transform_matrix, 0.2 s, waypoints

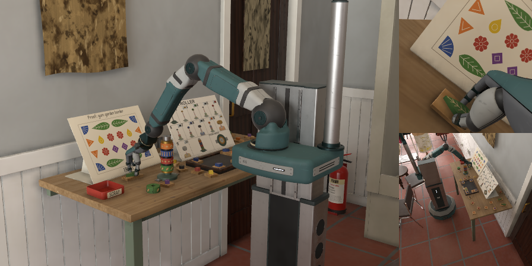R 85 -664 29, 4 -1 -100, -4 -100 0, 9, tips 15 29 125, 16 62 126, 7 44 72. Base. Camera 1445 885 674, -74 -64 -23, -65 76 0
matrix: 0.999 -0.037 0.037 0.085 -0.037 -0.999 -0.006 -0.664 0.037 0.005 -0.999 0.029; gripper: 0.009; thumb: 0.015 0.029 0.125; index: 0.016 0.062 0.126; middle: 0.007 0.044 0.072
base: 0.000 0.000 0.000

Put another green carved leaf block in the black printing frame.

matrix: 0.999 -0.037 0.037 0.085 -0.037 -0.999 -0.006 -0.664 0.037 0.005 -0.999 0.049; gripper: 0.000; thumb: 0.016 0.039 0.123; index: 0.016 0.053 0.123; middle: 0.007 0.044 0.069
